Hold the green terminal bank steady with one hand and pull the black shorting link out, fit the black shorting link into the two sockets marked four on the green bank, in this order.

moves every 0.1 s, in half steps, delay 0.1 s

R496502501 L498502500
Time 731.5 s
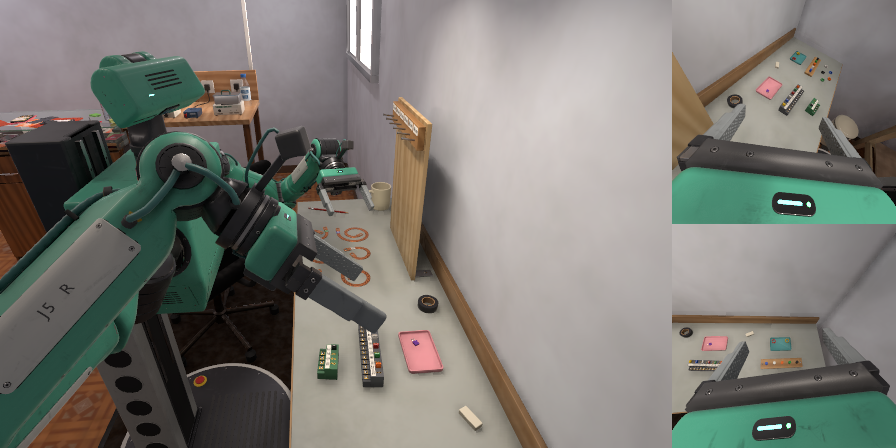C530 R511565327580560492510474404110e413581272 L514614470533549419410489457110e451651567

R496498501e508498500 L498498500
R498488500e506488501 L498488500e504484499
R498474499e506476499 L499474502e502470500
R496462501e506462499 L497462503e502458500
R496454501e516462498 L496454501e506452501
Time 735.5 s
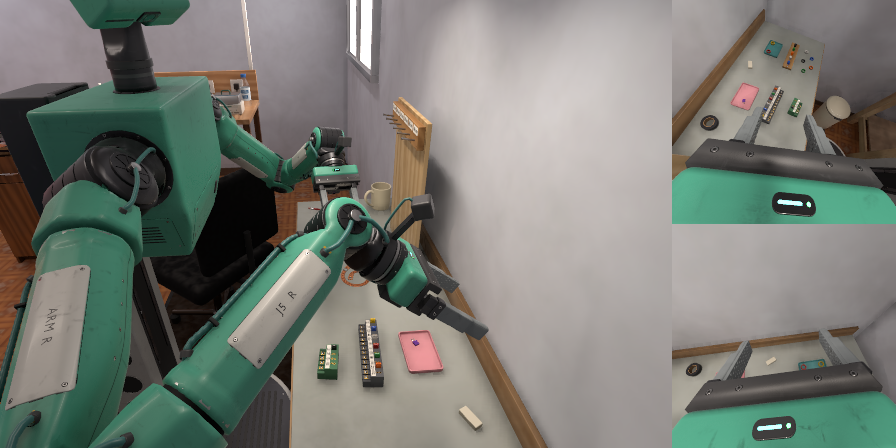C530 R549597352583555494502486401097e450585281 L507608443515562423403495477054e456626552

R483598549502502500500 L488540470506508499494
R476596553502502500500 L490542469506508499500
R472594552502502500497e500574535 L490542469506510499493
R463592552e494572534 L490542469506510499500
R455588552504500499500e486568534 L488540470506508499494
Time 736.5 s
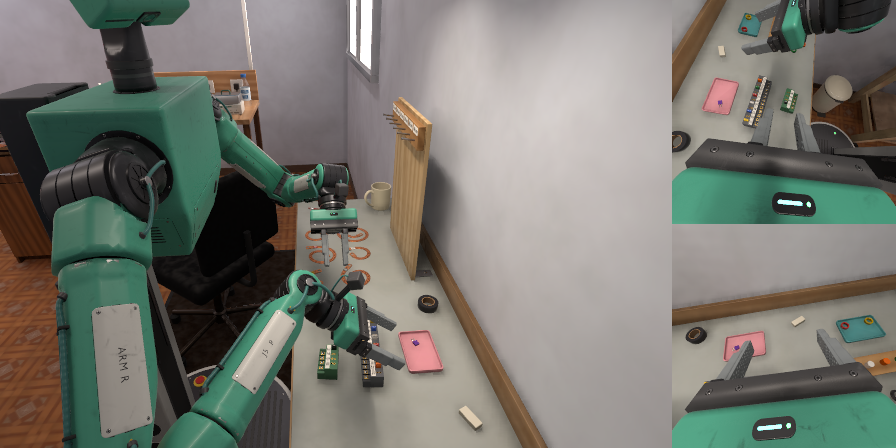C530 R529642378584554494500490401093e446617296 L503629427505570428400499492032e459632540

R417560549504502499500 L491544471506508499500e505514472
R413554548503502497500 L491544471506508499500e503514472
R409550547503502497500 L491546473506508499500
R405540542505504497500 L491546473506508499500
R403534540506504499500 L492546475506508501500
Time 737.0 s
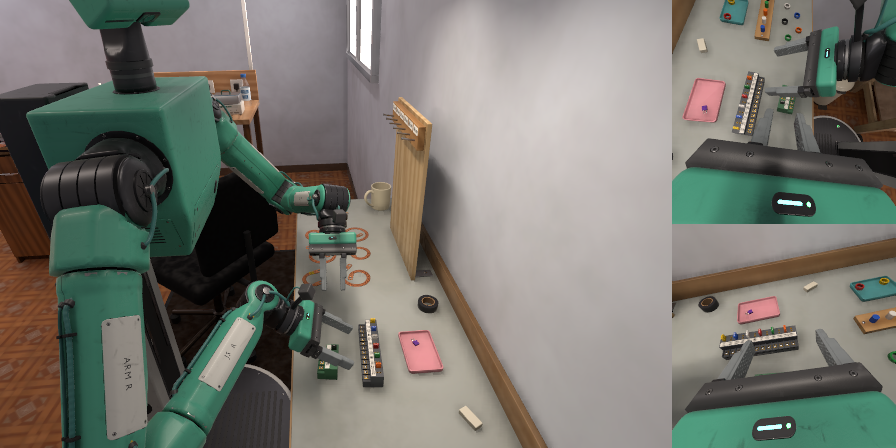C530 R506656391585552495498493400091e433630305 L501641419500574432400500499032e459635534

R404524538506504499500 L492544477506508501500
R413516532507504496500 L496540483504508499500
R435510522507504496500 L495530489502506500500
R460506514 L497520495502502500500
R481502507
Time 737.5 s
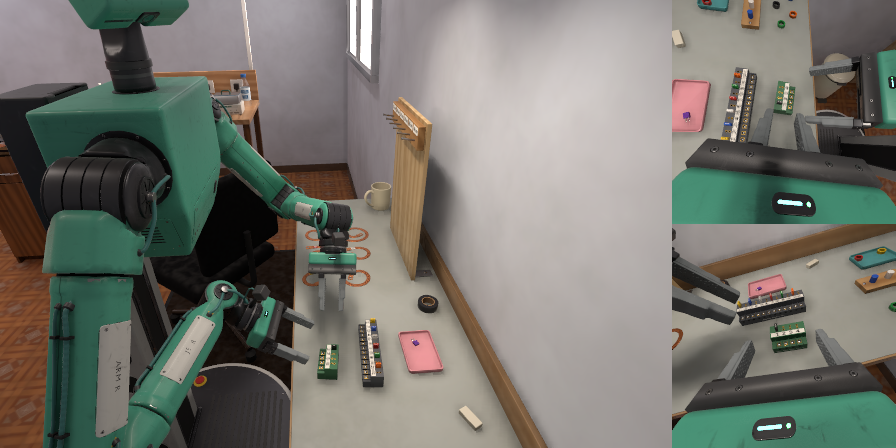C530 R484661400586550495494500400091e418637312 L500651414496576436400500506032e460637529

hold
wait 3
L498502500
R498502500 L496502501
R498504500
hold
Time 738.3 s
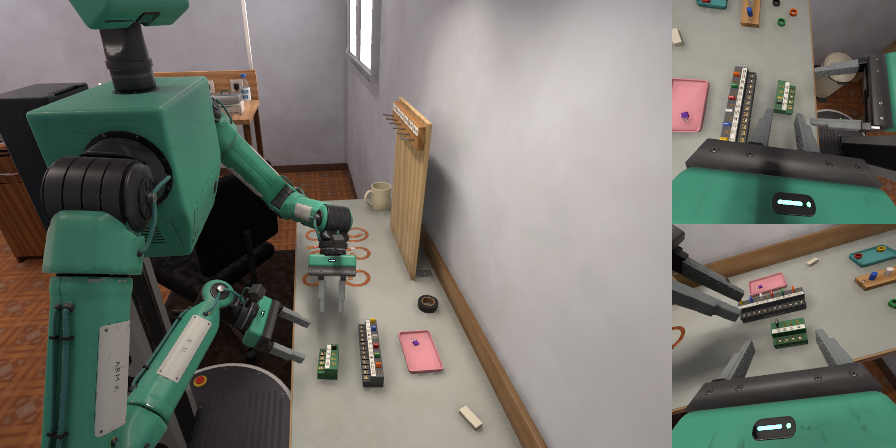C530 R484661400586550495494500400091e417637313 L500652414496576436400500506032e460637529

hold
hold
R508514498502500500500 L499508496
R521528495 L501518487500502500496
R539542492 L503530477
R550552492500498500500 L505536470500500500500
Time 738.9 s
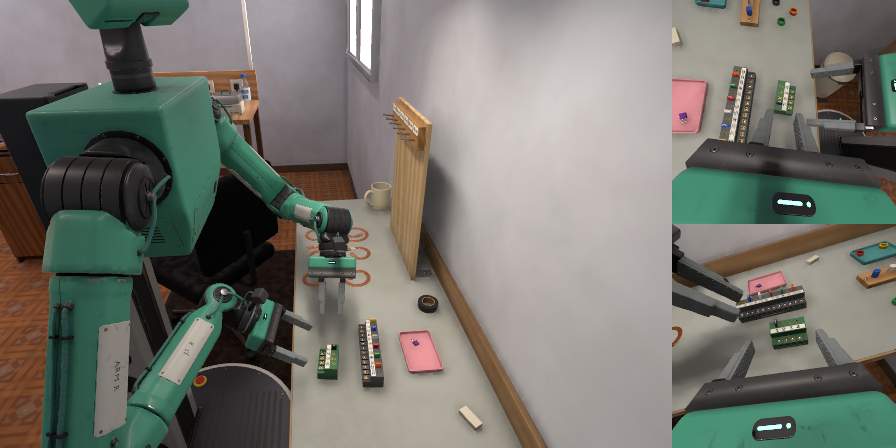C530 R487665399586550495494500400091e419636312 L500654413496576436400500507028e460637526

R550548494 L503538468
R542538496 L503534470
R529526499 L501524479
R518516500 L501516489500498500497
L499508496
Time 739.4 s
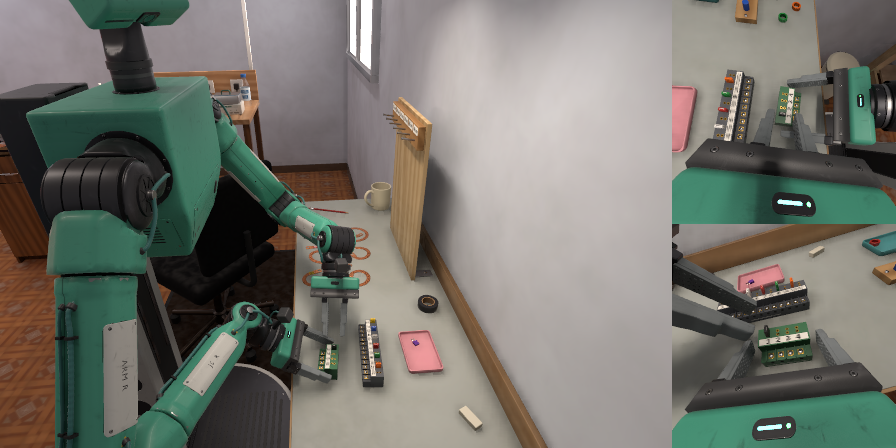C530 R498675397586550496495500400091e424637312 L501662405496577436400500506028e460640521

R500502500
R498502500
R498502500500500498460
R499500502500500498460
R499500502500500500460
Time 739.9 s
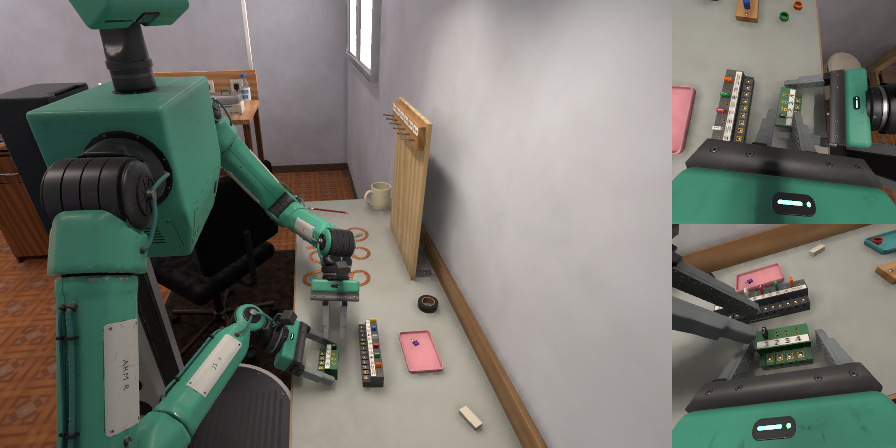C530 R499675397587550496495500400081e424636312 L501663405496577436400500506025e460640520

R498500500500500500490
R498502500500500500490
R498504500500500500490
R499506502
R499508502
hold
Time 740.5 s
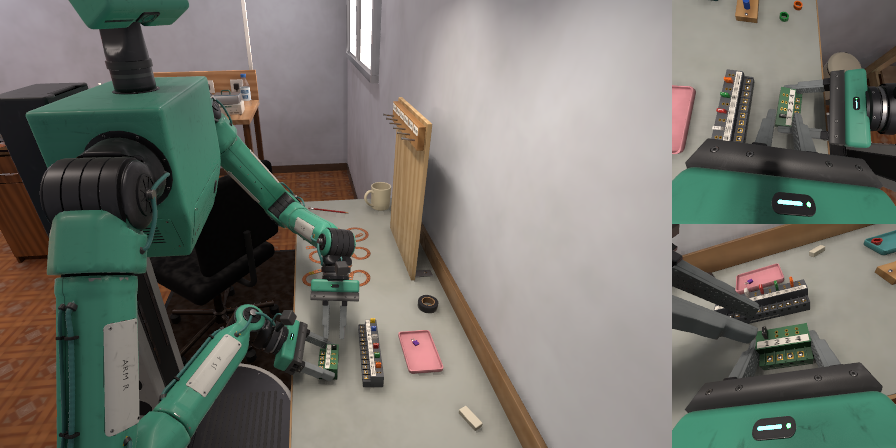C530 R499675397587550496495500400070e424637312 L501663405496577436400500506025e460640520

hold
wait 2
L499512494
L499520488
R498508500 L499522486
L499518488500500498500
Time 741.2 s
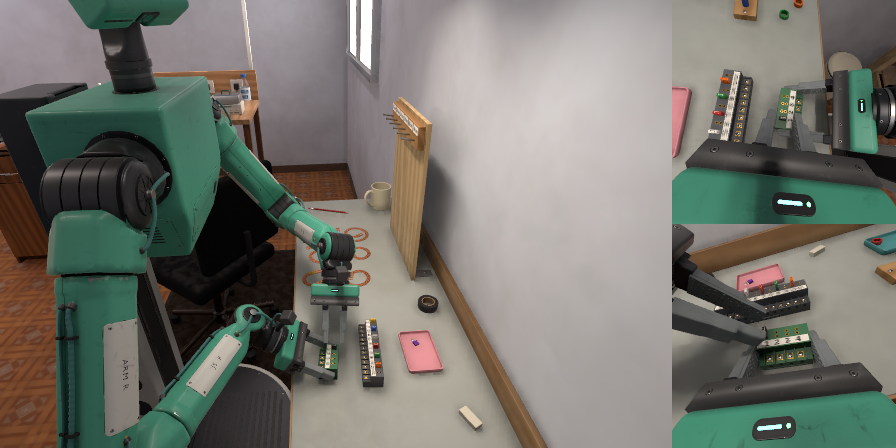C530 R499675397587550496495500400070e424637312 L501666403496577436400499506025e459640519

L498512492
L497508497
hold
hold
L500500500500500500475
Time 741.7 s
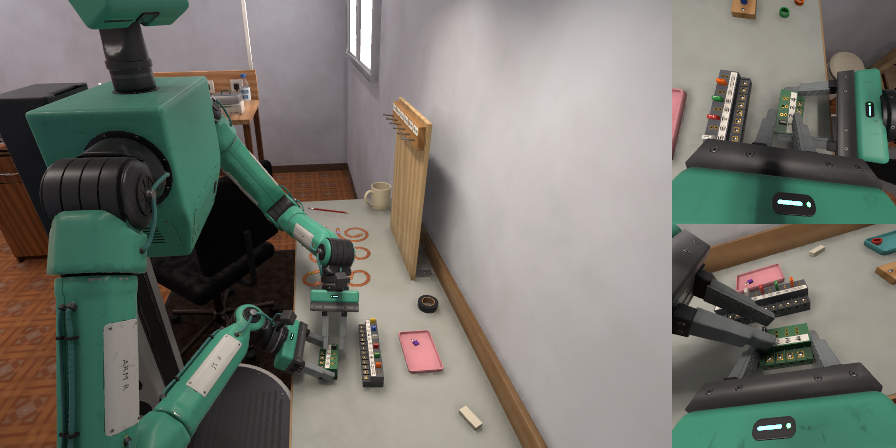C530 R499675397587550496495500400070e424637312 L501668402496577436400500506025e459641518

hold
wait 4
L499498502
L499492502
L499488502e501500496
L500484502
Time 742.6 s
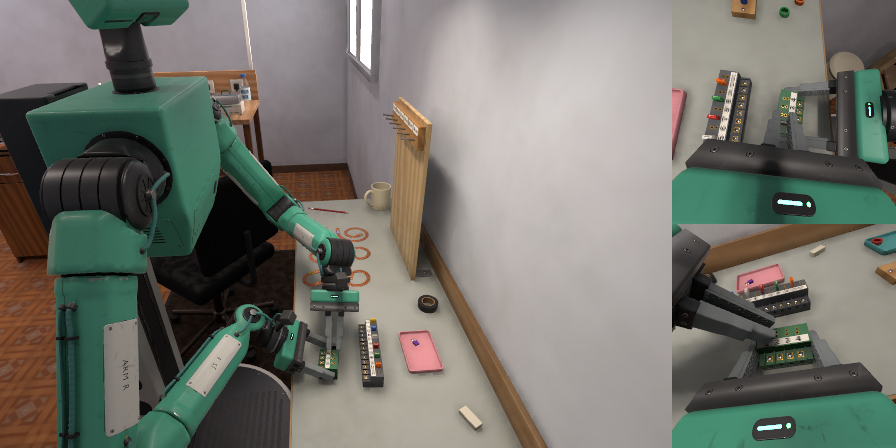C530 R499675397587549496495500400070e424637312 L501668402496577436400500506011e459641518

L498484500
L498488500
L499492494
L498494484
L497498472
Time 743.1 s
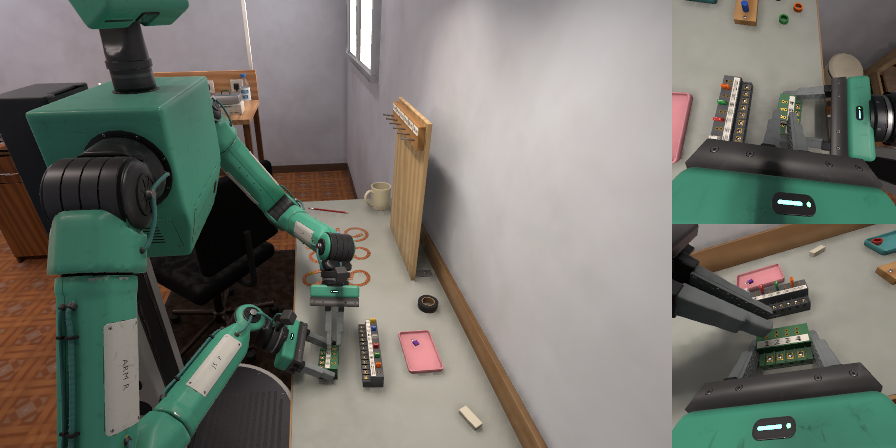C530 R499675397587550496495500400070e424637312 L501663401496577436400500506011e460641516

L497502464
L497504464
L497506472
L498508482
L498508492
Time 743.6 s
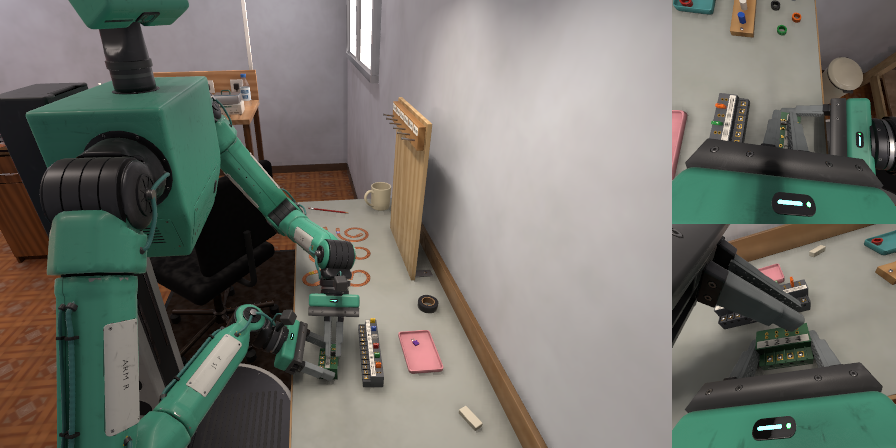C530 R499675397587550496495500400070e424637312 L501664392496577436400500506011e462641509

hold
hold
hold
L498504500
L498506500
L498508500
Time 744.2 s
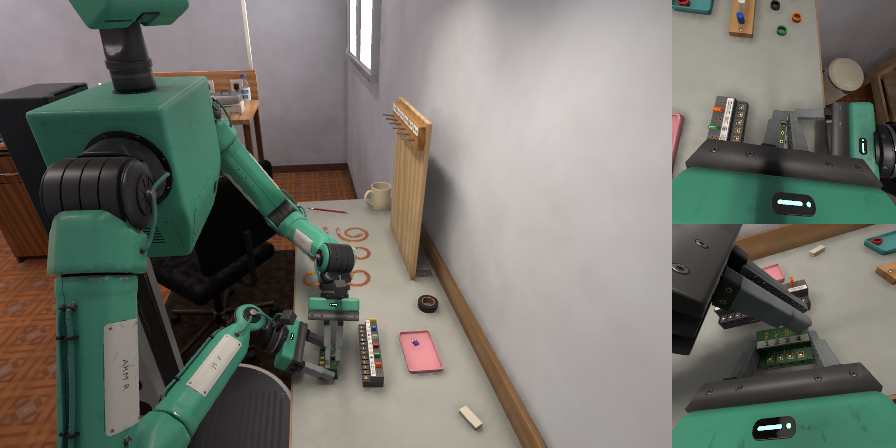C530 R499675397587550496495500400070e424637312 L500665392496577436400500506011e461641508

L499508502
L499510502
L499514502
L498516500
L498518500
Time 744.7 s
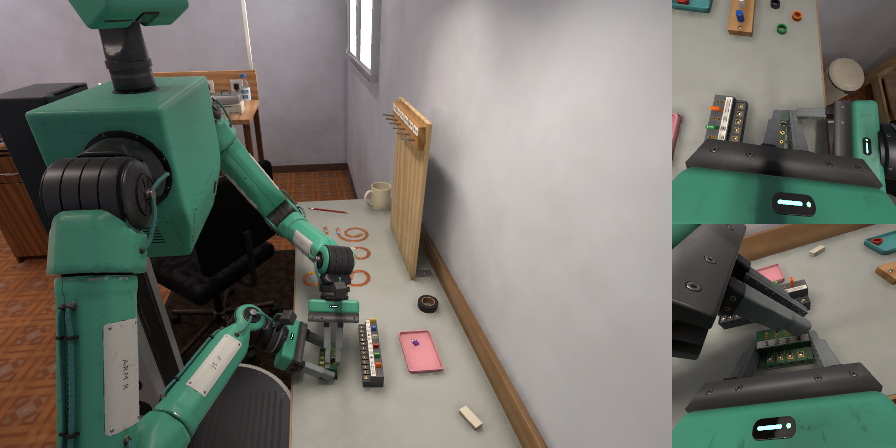C530 R499675397587550496495500400070e424637312 L500666392497576435400500506011e461641509

L498520500
L498520500
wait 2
L498508500
L498504500
L498502500
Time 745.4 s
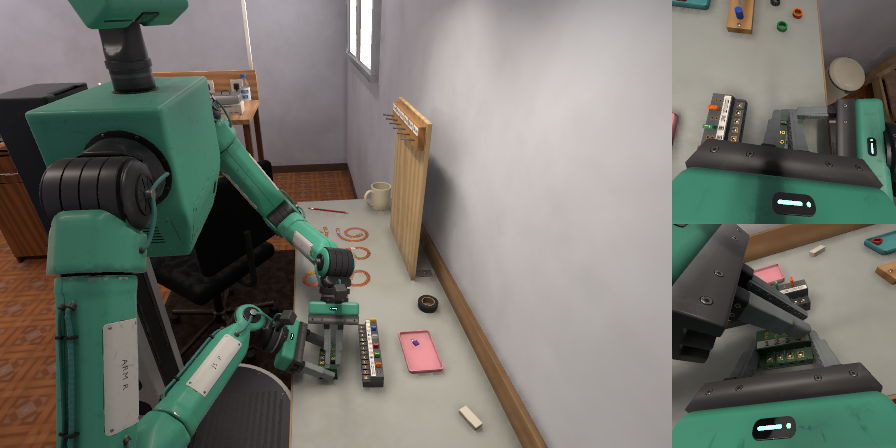C530 R499675397587550496495500400070e424637312 L500668392496576436400500506011e461642509

L499498502
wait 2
R498504500
R498502500500500500522 L498500500500500500519
R498500500
L499500502
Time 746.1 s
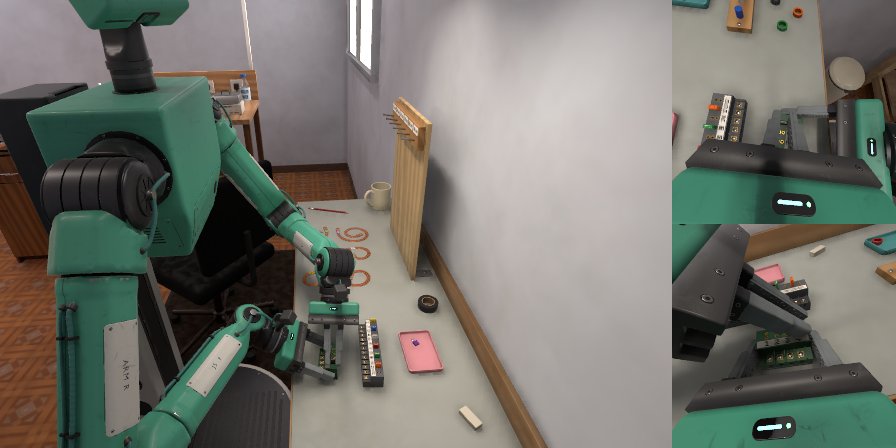C530 R499675397587550496495500400084e424637312 L501668391496577436400500506021e461642508

hold
R496500501 L499500502
R488494501 L498492509
R476486502 L500478516
R458466504 L501456529
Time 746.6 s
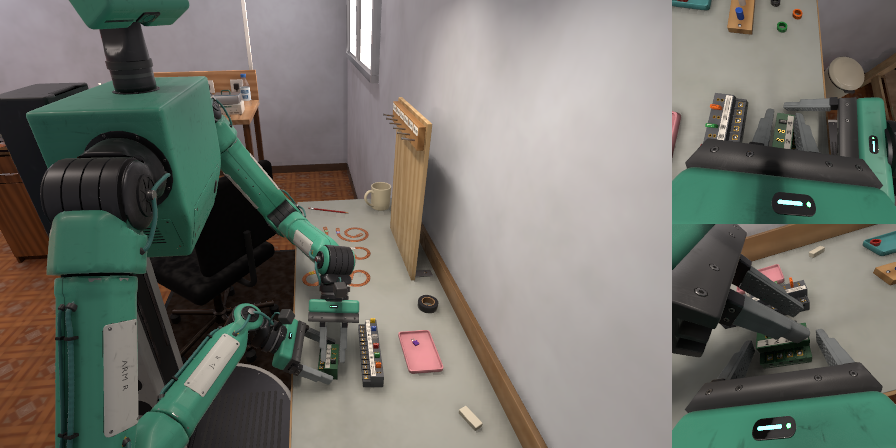C530 R497673397587550496495500400092e423636312 L501665393496577436400500506030e461641510

R443446504 L500434541e513486530
R439426503 L500418551e517482535
R443420504500500500500 L501416553
R459434502e491498498 L500434541
R474458502 L498460527
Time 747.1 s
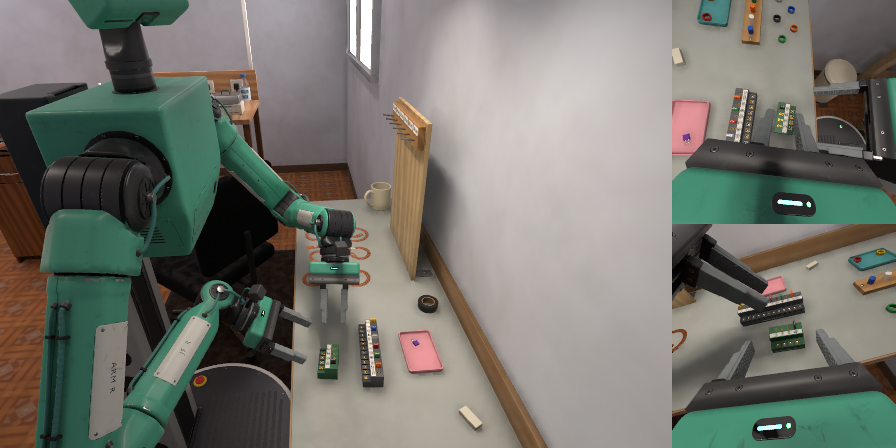C530 R483655398586550496495501400092e417635310 L501645405497577436400500505030e465636519

R488480501 L499482513
hold
hold
hold
hold
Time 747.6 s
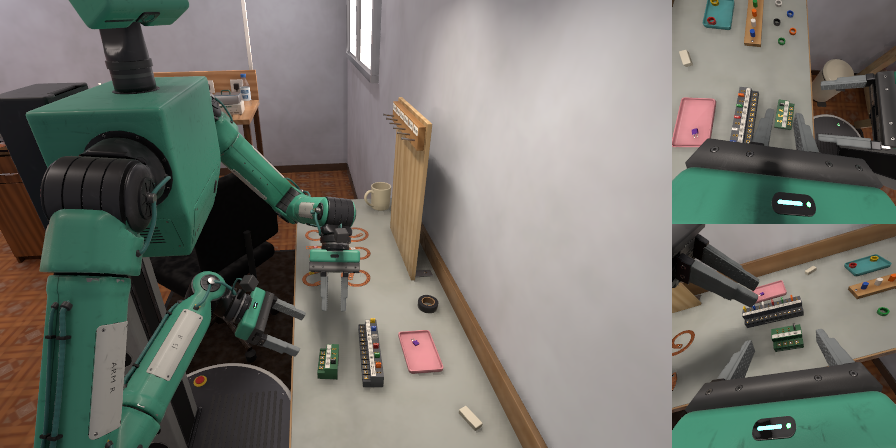C530 R482653398587550496495500400092e417635310 L501643406496577436400500506030e466636520

hold
hold
hold
hold
hold
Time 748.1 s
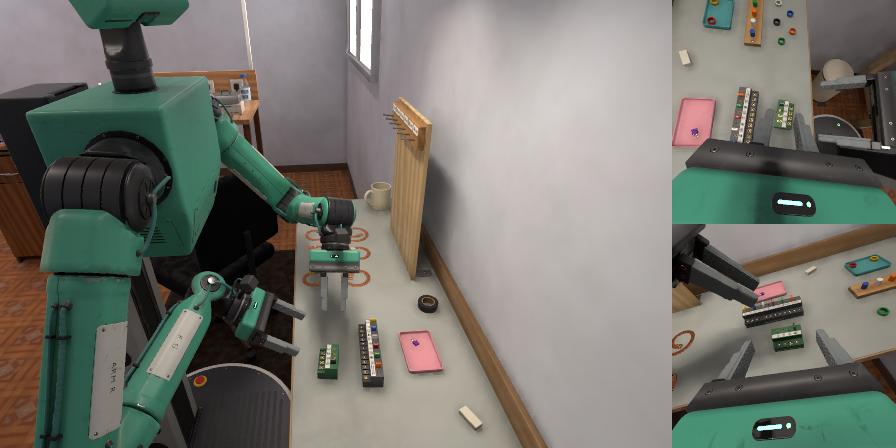C530 R482653398587550496495500400092e417635310 L501643406496577436400500506030e466636520

done
